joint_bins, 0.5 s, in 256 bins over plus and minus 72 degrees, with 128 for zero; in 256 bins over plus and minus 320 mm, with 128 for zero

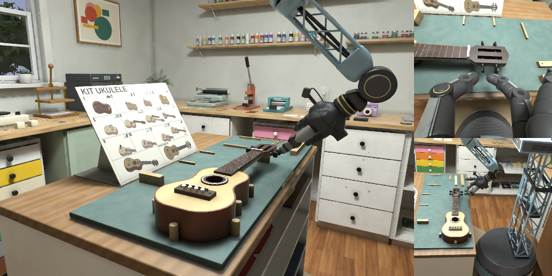R joints -12 90 6 137 17 -94 96, 434 61 98, 74 -7 -67, -7 -100 3, 14, tips 0 -20 176, 30 124 157, 0 17 178, -30 125 157. Torso joints 886. Base. Camera 256 908 307, 46 -86 -22, -88 -47 1

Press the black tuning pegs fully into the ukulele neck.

120 137 122 120 133 122 140 24 128 128 128 128 128 128 128 128 128 128 128 128 128 128 128 128
